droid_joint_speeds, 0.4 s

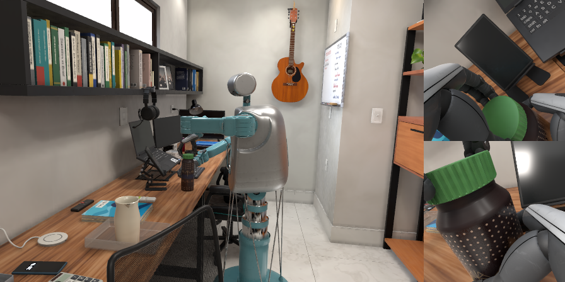R joints 32 59 -59 102 136 -22 -18, 415 -138 850, -23 85 -47, 97 26 0, 69, tips 15 9 124, 21 97 127, 4 88 125. L joints 95 -17 -94 85 53 -101 111, 419 -152 970, 0 -1 -100, -98 -18 0, 59, tips 14 -8 125, 21 -82 125, 4 -82 125. Torso joints 297. Camera -15 1672 1344, 16 -98 -15, -99 -16 2

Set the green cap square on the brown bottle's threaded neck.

[0.00, 0.00, 0.00, 0.00, 0.00, 0.00, 0.00, 0.44, 0.000, 0.000, 0.000, 0.000, 0.000, 0.000, 0.000, 0.000, 0.000, -0.02, -0.01, -0.02, -0.02, -0.01, 0.00, 0.00, 0.54, 0.002, 0.003, 0.000, 0.000, 0.000, 0.000, 0.000, 0.000, 0.000, 0.000]
